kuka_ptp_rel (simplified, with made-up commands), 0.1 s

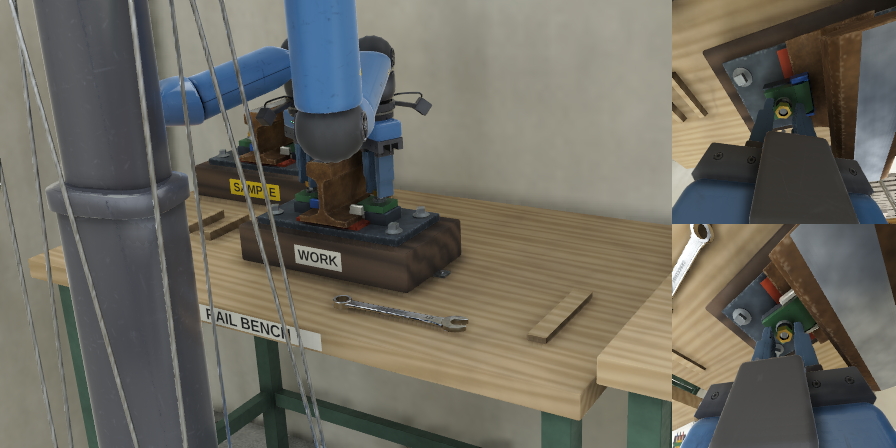R joints -11 -6 110 0 -103 -130, 388 -156 144, 0 0 -100, 63 78 0, 28. L joints -34 8 93 0 -101 -4, 419 -12 145, 0 0 -100, -62 -79 0, 28. Torso joints 812. Base. Camera -1060 -743 631, 86 40 -33, 40 -91 -8

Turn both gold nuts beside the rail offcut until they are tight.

R: PTP_REL {A1 0.01, A2 0.08, A3 0.05, A4 -0.03, A5 -0.15, A6 -9.95}
R: GRIP(12.1)
L: PTP_REL {A1 0.04, A2 0.18, A3 -0.26, A4 0.01, A5 -0.13, A6 10.00}
L: GRIP(12.1)
